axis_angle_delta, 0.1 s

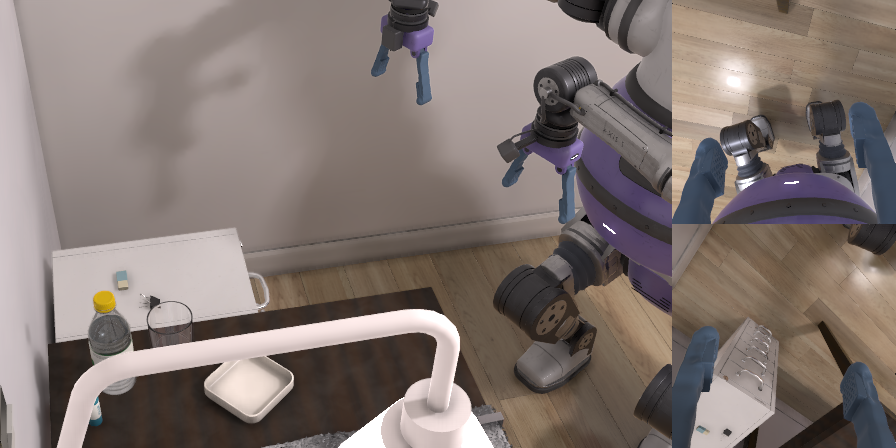R 347 -412 382, 0 0 -100, 0 100 0, 100. L 369 -75 350, 0 0 -100, 0 -100 0, 100. Camera 1417 550 1286, -53 -54 -65, -75 66 5

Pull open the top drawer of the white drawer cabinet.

stay
